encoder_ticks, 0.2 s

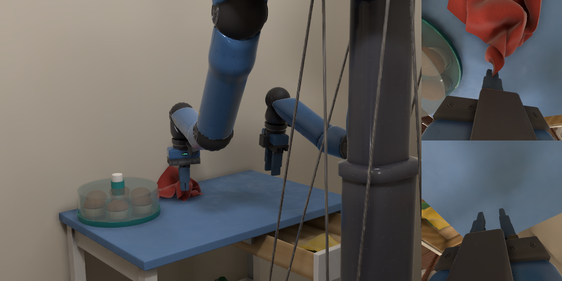R joints -4 3 113 -1 -107 -73, 465 -190 919, 13 -1 -99, 97 -22 13, 34. L joints -18 31 65 0 -95 -4, 596 52 880, 2 -1 -100, -38 -93 0, 2. Torso joints 736. Base. Camera -984 1012 1401, 81 -55 -20, -56 -83 -3
1998,2078,3328,2035,825,1215,34,1848,2397,2791,2048,971,1997,2,736,0,0,2048

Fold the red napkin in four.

1990,2092,3318,2036,822,1208,34,1835,2343,2910,2048,910,2023,5,736,0,0,2048
